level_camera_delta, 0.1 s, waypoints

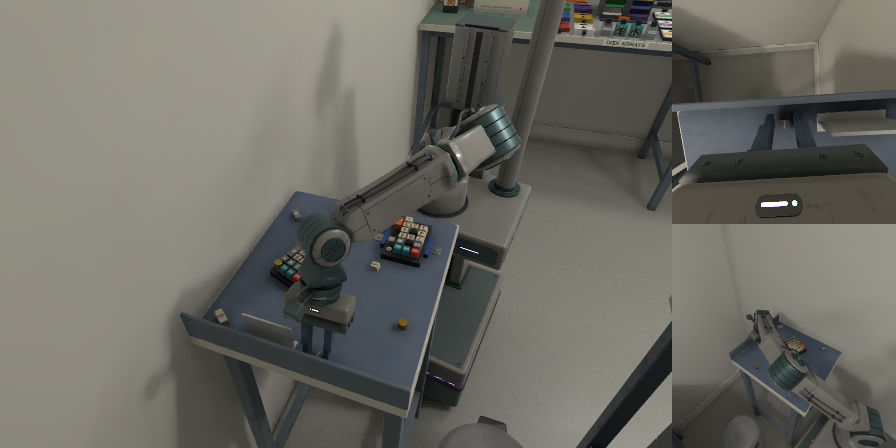R -61 689 439, -10 95 -29, -94 1 35, 27. Base. Camera 1563, -3 66 75, 100 4 0

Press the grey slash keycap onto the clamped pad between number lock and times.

R500501501500500500500 B500500500
